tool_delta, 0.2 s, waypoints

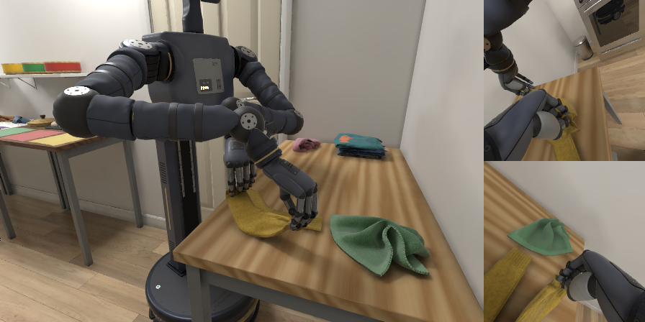R 108 298 493, 0 100 0, 91 0 -42, 0, tips 14 52 120, 23 54 125, 3 54 125, -13 49 122, -28 50 109. L -27 301 653, 1 100 -1, -14 1 99, 0, tips 17 -51 120, 22 -61 127, 3 -51 123, -12 -50 122, -27 -52 109. Base. Camera 1172, -1 32 95, 100 2 0

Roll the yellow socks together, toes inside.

R500500500t505519489i497483492m501492496r500500500l500500500 L500500500t502481489i498524490m501505497r500501500l500500500 B500500500
